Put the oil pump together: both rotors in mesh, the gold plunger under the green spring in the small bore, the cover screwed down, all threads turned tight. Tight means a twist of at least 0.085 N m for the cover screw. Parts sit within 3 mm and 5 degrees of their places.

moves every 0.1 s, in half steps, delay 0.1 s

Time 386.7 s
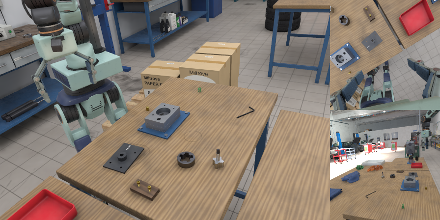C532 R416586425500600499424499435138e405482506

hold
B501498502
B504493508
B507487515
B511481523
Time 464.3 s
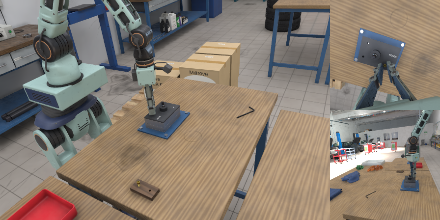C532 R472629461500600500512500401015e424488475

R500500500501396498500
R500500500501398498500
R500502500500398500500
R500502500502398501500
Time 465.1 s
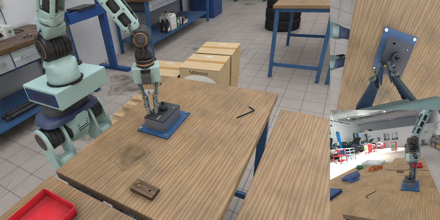C532 R472629461500600500599500513015e420489463

R500502500500408500500
R500500500500422500500
R500500500500452500500
hold
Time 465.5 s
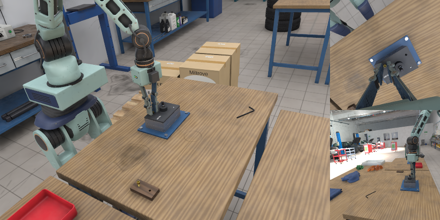C532 R472629461500600500570500571015e418491457

hold
hold
R500500500500506500485
R500500500500516500500
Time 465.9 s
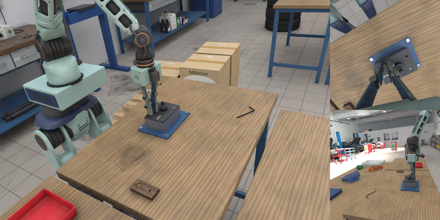C532 R473629461500600500570500571015e418491457

R500500500500542500500
R500500500500568500500
R499500502500588500500
R499500502500598500500
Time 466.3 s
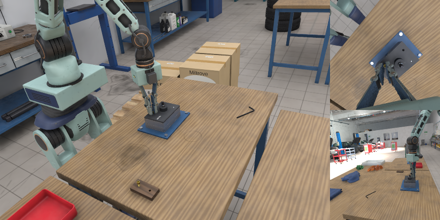C532 R472629460500600500592500540008e419490459

R499500502500602500500
R499500502499602502500
R499500502499602502500
R499500502499602502500
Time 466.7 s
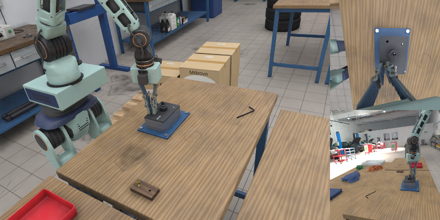C532 R472629460500600500594500465008e420489465

R499500502500602500500
R499500502500602500500
R499500502499602502500
R499500502499602502500
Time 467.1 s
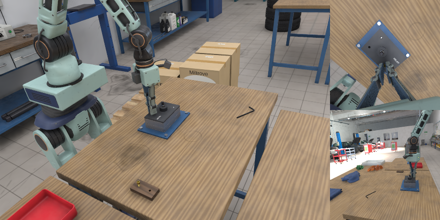C532 R472629460500600500542500409008e422488471

R499500502499604502500
R500500500500600500500
R500500500500602500500
R500500500499602502500e512502532
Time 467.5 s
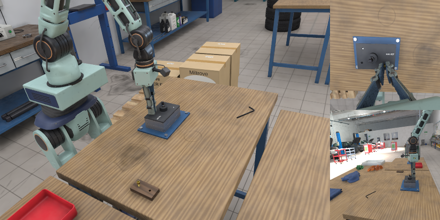C532 R472629460500600500466500406008e424488476

R500500500499602502500
R500500500498602501500
R500500500498600501500
R500500500498602499500
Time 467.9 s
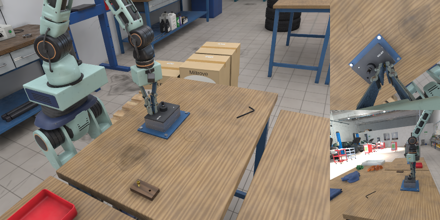C532 R472629461500600500410500457008e426488483

R500502500500602500500
R500502500500602500500
R500502500499602502500
R500502500498602501500
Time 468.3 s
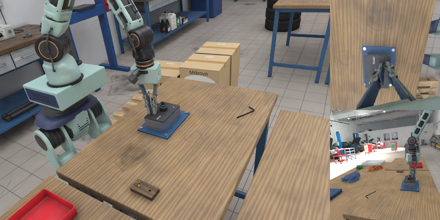C532 R472629460500600501405500533008e428489488

R500502500498602501500
R500502500499600502500
R500502500500592500500
R500502500498576499500
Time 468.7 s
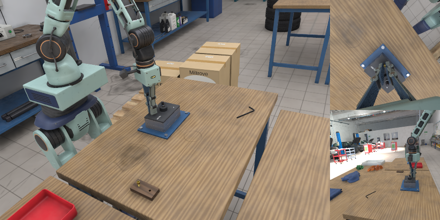C532 R472629460500600501454500589008e431490495

R500502500499546502500
R500500500499516502500
R499500502500502500500
hold
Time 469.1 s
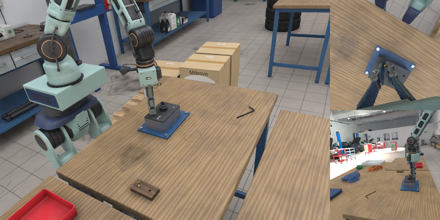C532 R472629460500600500482500598008e432491498

R500502500500494500510
R500500500500466500507
R499500502500434500500
R498502499500412500500
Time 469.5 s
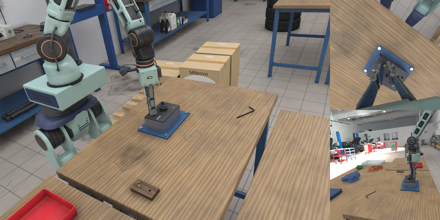C532 R472629461500600500465500594015e432491497

R500500500502400501500
R501498498502398499500
R501498498501396498500
R500500500500396500500
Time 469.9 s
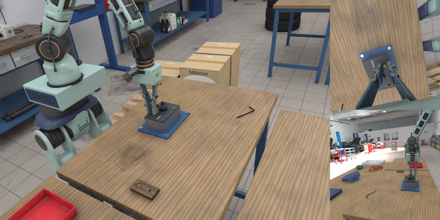C532 R472629460500600500411500545015e429489491

R501500502500398500500
R502500501502398501500
R498498499502396501500
R500498500501398498500
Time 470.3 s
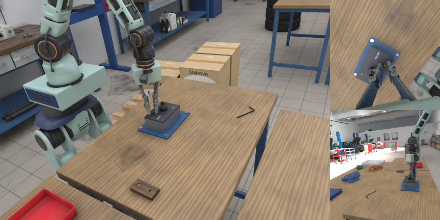C532 R472629461500600500405500468015e427488485

R500500500501396498500
R500500500502398501500
R501500498502398501500
R500500500500396500500
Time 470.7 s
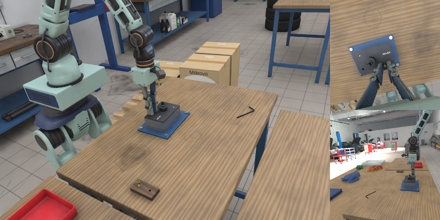C532 R473629461500600500465500407015e425488478

R500500500500396500500
R500500500500396500500
R500500500502398499500
R500500500502398499500
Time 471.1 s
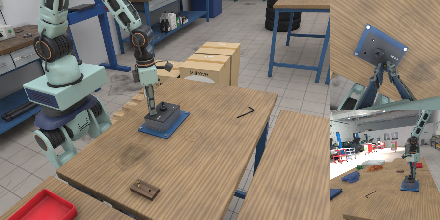C532 R473629461500600500532500405015e423488474

R500500500500398500500
R500500500500398500500
R500500500500396500500
R500502500502396501500
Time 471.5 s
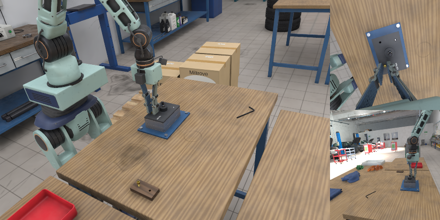C532 R473629461500600500590500456015e421488468

R500502500502398501500
R500500500501398498500
R500500500501400498500
R500502500500408500500
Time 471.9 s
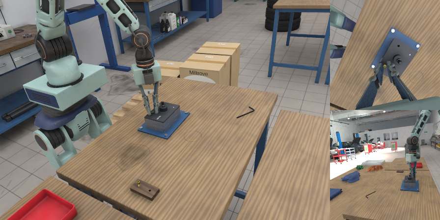C532 R472629461500600500595500532015e419490462

R502502501502420501500
R500500500502452501500
hold
hold
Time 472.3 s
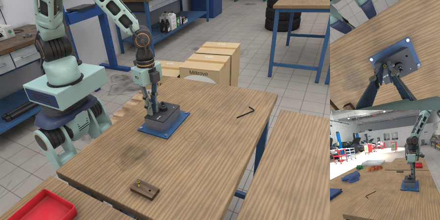C532 R473629461500600500569500572015e418491457

hold
R500500500500506500485
R500500500500516500500
R500500500498542499500
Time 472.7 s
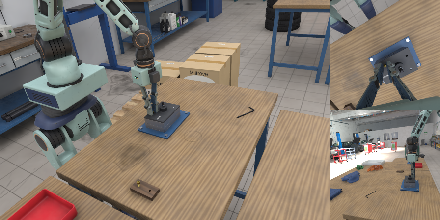C532 R473629461500600500572500570012e418491457

R502500501498568499500
R502500501500588500500
R502500501500600500500
R502500501500602500500
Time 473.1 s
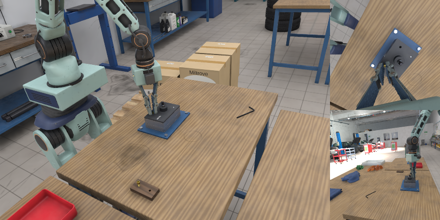C532 R472629460500600500598500521008e419490461

R502500501498600499500
R502500501498600501500
R502500501499602502500
R502500501500602500500
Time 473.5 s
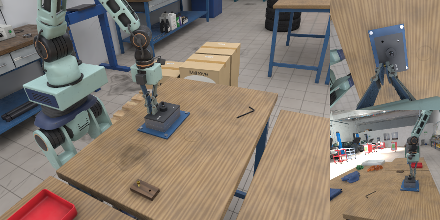C532 R472629460500600500579500439008e422489469

R500500500500602500500
R500500500498602499500
R500500500498600499500
R500500500499600502500
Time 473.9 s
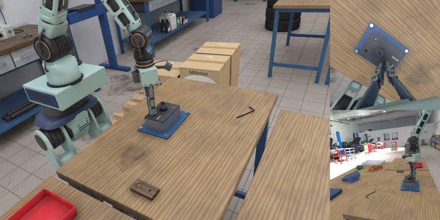C532 R472629460500600500514500401008e423488474

R500500500499602502500
R500500500500602500500e514500531
R500502500500602500500
R500502500498602501500
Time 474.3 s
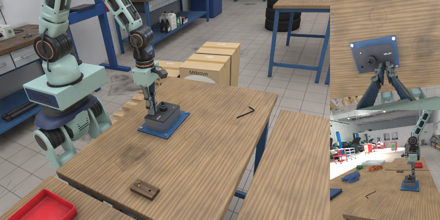C532 R472629460500600501448501414008e425488479

R500502500498602501500
R500502500500602500500
R500502500500602500500
R500502500499602502500
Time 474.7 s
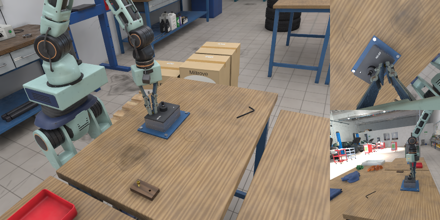C532 R472629460500600500403500475008e427488484

R500502500499602502500
R500502500498602501500
R500502500498602501500
R500502500498600499500
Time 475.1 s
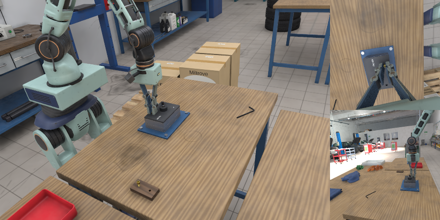C532 R472629460500600500414500550008e430489490

R500502500500600500500
R500502500499594502500
R500502500499578502500
R500502500498546499500
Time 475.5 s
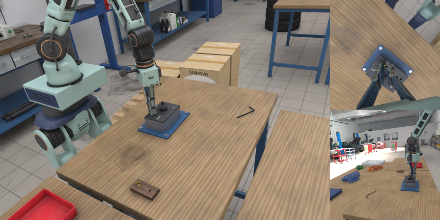C532 R472629460500600500469500595008e432491497

hold
R500502500500502500500
hold
R500502500500492500510
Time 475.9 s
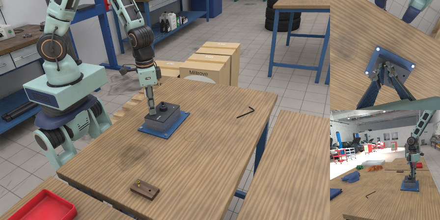C532 R472629460500600500482500598008e432491499

R500500500500464500507
R500500500500432500500
R500500500500408500500
R500500500502396501500
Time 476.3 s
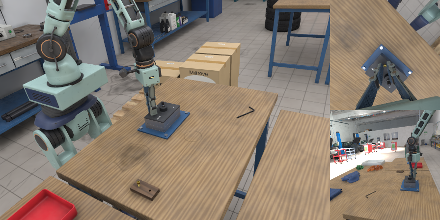C532 R472630461500600500441500581015e431490495

R500498500502394501500
R500498500500394500500
R500500500501394498500
R500500500502394499500
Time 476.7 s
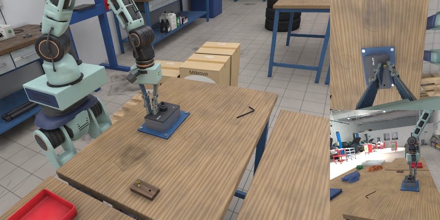C532 R472629461500600500403500522015e429489490

R500498500500394500500
R500498500500394500500
R499500502502396501500
R500500500502392501500
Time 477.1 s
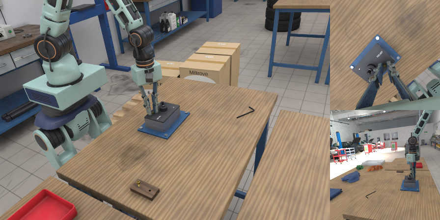C532 R472629461500600500416500445015e427488484

R500500500501394498500
R500500500501394498500
R500500500500396500500
R502500499500394500500
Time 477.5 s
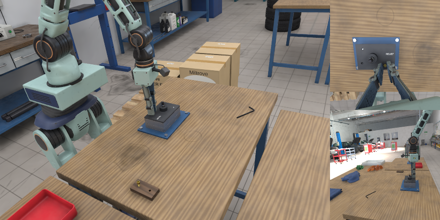C532 R472629461500600500482500402015e425487478

R500502500502392501500
R500502500502392501500
R500500500500394500500
R500500500501398498500
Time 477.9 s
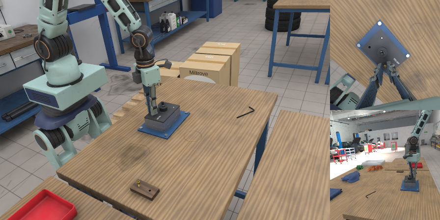C532 R473629460500600500559500420015e423488472

R499500502502404499500
R500502500502418501500
R500502500500452500500
R500500500500484500500
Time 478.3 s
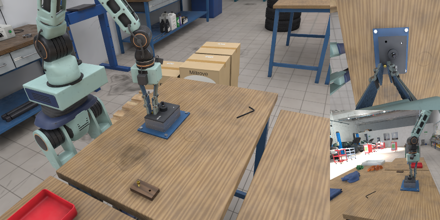C532 R473630461500600500597500474015e421489466

hold
hold
R500500500500500500485
hold
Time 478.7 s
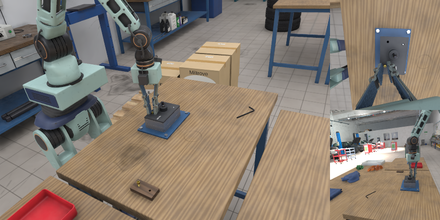C532 R472630461500600500597500476015e421489466

hold
hold
R500500500500506500500
R500500500500536500500
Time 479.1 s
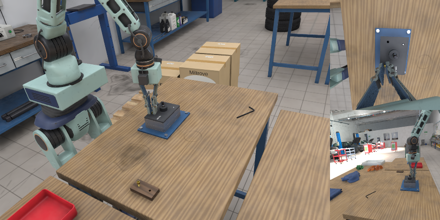C532 R472630461500600500597500475008e421489466

R500500500498568499500
R500500500498588499500
R500500500500598500500
R500500500499602502500
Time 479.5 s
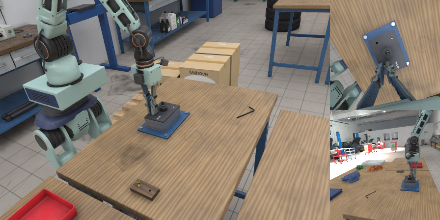C532 R473630461500600500571500429008e422488469

R500500500499604502500
R500500500499604502500
R500500500500602500500
R499500502500604500500
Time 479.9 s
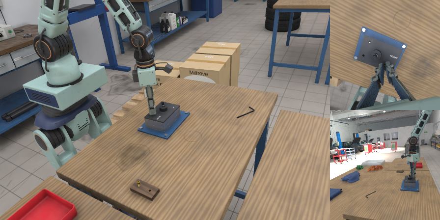C532 R473630460500600500500500400008e424488475

R499500502499604502500
R499500502499602502500
R499500502498604501500
R499500502498604499500
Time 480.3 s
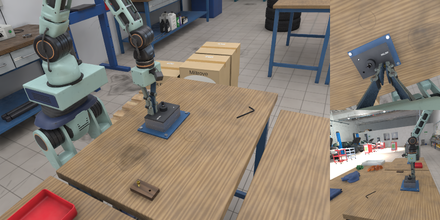C532 R473630460500600500429500430008e426488480

R499500502500602500500
R499500502500604500500
R499500502499604502500
R499500502499604502500
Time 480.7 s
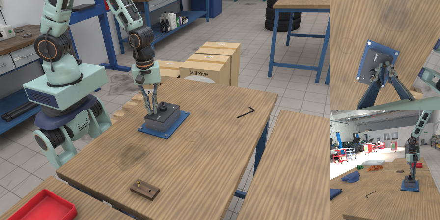C532 R472630460500600500400500501008e428488486

R499500502500604500500e513508535
R499500502500602500500
R501500502499604502500
R501500502499604502500
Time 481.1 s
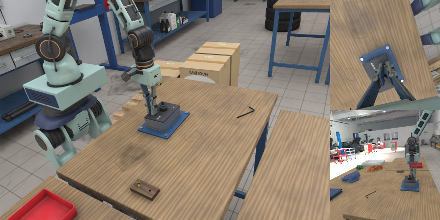C532 R472630460500600500431500572008e430490493

R501500502498600499500
R502500501498584499500
R502500501500564500500
R502500501500552500500
